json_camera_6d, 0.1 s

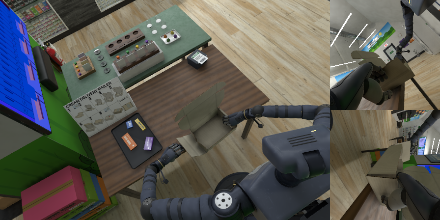R 419 63 1352, -26 -10 96, -79 59 -15, 7, tips 12 40 122, 21 61 124, 4 62 123, -13 62 121, -27 63 110. L 101 261 1261, 70 -15 70, -37 76 53, 32, tips 15 -24 124, 21 -71 125, 4 -70 125, -12 -71 122, -27 -73 109. Base. Camera 2111, -19 -47 -86
{"right": {"position": [0.419, 0.063, 1.352], "rotation": [0.553, 0.802, 0.227, -0.793, 0.590, -0.152], "gripper": 0.007, "thumb": [0.012, 0.040, 0.122], "index": [0.021, 0.061, 0.124], "middle": [0.004, 0.062, 0.123], "ring": [-0.013, 0.062, 0.121], "little": [-0.027, 0.063, 0.110]}, "left": {"position": [0.101, 0.261, 1.261], "rotation": [0.614, 0.629, -0.476, -0.370, 0.763, 0.531], "gripper": 0.032, "thumb": [0.015, -0.024, 0.124], "index": [0.021, -0.071, 0.125], "middle": [0.004, -0.070, 0.125], "ring": [-0.012, -0.071, 0.122], "little": [-0.027, -0.073, 0.109]}, "base": [0.000, 0.000, 0.000]}

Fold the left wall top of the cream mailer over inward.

{"right": {"position": [0.421, 0.068, 1.361], "rotation": [0.559, 0.800, 0.219, -0.791, 0.594, -0.148], "gripper": 0.000, "thumb": [0.018, 0.064, 0.110], "index": [0.021, 0.049, 0.119], "middle": [0.005, 0.058, 0.123], "ring": [-0.012, 0.059, 0.120], "little": [-0.027, 0.063, 0.110]}, "left": {"position": [0.123, 0.228, 1.246], "rotation": [0.590, 0.647, -0.482, -0.381, 0.750, 0.540], "gripper": 0.047, "thumb": [0.015, -0.018, 0.124], "index": [0.021, -0.076, 0.125], "middle": [0.004, -0.080, 0.125], "ring": [-0.012, -0.076, 0.122], "little": [-0.027, -0.078, 0.109]}, "base": [0.000, 0.000, 0.000]}
